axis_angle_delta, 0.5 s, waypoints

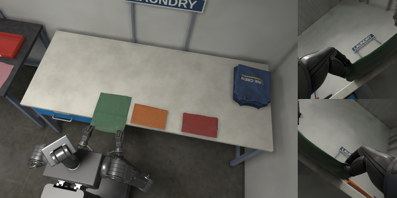R 393 -100 833, 93 16 -33, 32 5 95, 1, tips 12 34 103, 15 49 105, 3 46 105, -11 43 102, -23 44 92. L 392 97 834, 93 -16 -32, -32 6 -95, 0, tips 14 -33 104, 19 -46 106, 3 -44 104, -11 -39 103, -23 -40 92. Base. Camera -109 -393 2467, 45 6 -89, 18 -98 2

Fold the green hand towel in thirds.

right position: -5.4 0.0 1.8; rotation: -0.17 0.99 0.00 9.7; gripper: 0.0; thumb: 0.5 2.5 -1.3; index: 0.2 -1.7 -0.7; middle: 0.1 -0.7 -0.3; ring: 0.0 0.0 0.0; little: 0.1 -0.1 0.0
left position: -5.3 0.0 1.8; rotation: 0.17 0.98 -0.02 9.5; gripper: 0.0; thumb: 0.3 -2.9 -1.5; index: -0.3 2.0 -0.9; middle: 0.1 0.8 -0.3; ring: 0.0 0.0 0.0; little: 0.0 0.1 0.0
base: 0.0 0.0 0.0
